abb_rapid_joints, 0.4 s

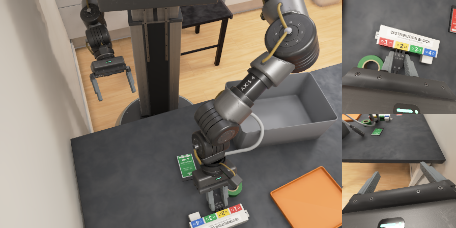R joints -58 -4 -4 134 -11 -17 158, 230 -167 58, 84 21 -50, 34 -92 18, 110. L joints 80 3 -122 71 -52 -29 -8, 638 102 22, 49 11 -86, 22 -98 0, 29. Torso joints 785. Base. Camera 873 -68 822, -57 8 -82, 13 99 1
T_ROB_R: MoveAbsJ [-58.3,-4.4,-4.3,133.8,-11.0,-17.2,158.4], vmax, fine, tool0;
T_ROB_R: g_MoveTo 110.0;
T_ROB_L: MoveAbsJ [80.1,3.2,-122.5,71.0,-51.8,-29.2,-7.6], vmax, fine, tool0;
T_ROB_L: g_MoveTo 28.9;
Set_torso [785.5];
Set_base [0.0,0.0,0.0];

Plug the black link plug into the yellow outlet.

T_ROB_R: MoveAbsJ [-58.2,-4.4,-4.3,133.8,-11.0,-17.3,158.4], vmax, fine, tool0;
T_ROB_L: MoveAbsJ [80.1,3.2,-122.5,70.6,-51.5,-29.4,-8.0], vmax, fine, tool0;
T_ROB_L: g_MoveTo 0.0;
Set_base [0.1,0.0,0.0];
